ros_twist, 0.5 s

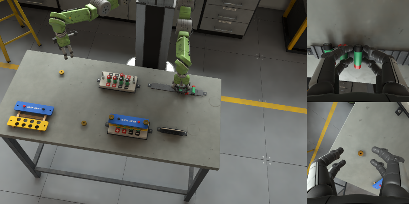R 487 -469 156, 0 0 -100, 79 61 0, 68, tips 18 -42 146, 18 42 147, -18 42 147, -18 -42 147. L 538 249 26, 0 9 -100, 0 -100 -9, 23, tips 18 20 147, 18 -20 146, -18 -19 146, -18 20 147. Base. Camera 1629 131 1548, -54 -2 -84, -14 99 6

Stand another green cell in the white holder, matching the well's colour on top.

right_twist: {linear: {x: 0.000, y: 0.000, z: 0.000}, angular: {x: 0.00, y: 0.00, z: 0.00}}
right_gripper: {position: 0.068}
right_thumb: {thumb_x: 0.000, thumb_y: 0.000, thumb_z: 0.000}
right_index: {index_x: 0.000, index_y: 0.000, index_z: 0.000}
right_middle: {middle_x: 0.000, middle_y: 0.000, middle_z: 0.000}
right_ring: {ring_x: 0.000, ring_y: 0.000, ring_z: 0.000}
left_twist: {linear: {x: 0.001, y: -0.001, z: -0.004}, angular: {x: 0.00, y: 0.00, z: 0.00}}
left_gripper: {position: 0.015}
left_thumb: {thumb_x: 0.000, thumb_y: -0.009, thumb_z: 0.000}
left_index: {index_x: 0.000, index_y: 0.009, index_z: 0.001}
left_middle: {middle_x: 0.000, middle_y: 0.011, middle_z: 0.000}
left_ring: {ring_x: 0.000, ring_y: -0.009, ring_z: 0.000}
cmd_vel: {linear: {x: 0.000, y: 0.000}, angular: {z: 0.000}}
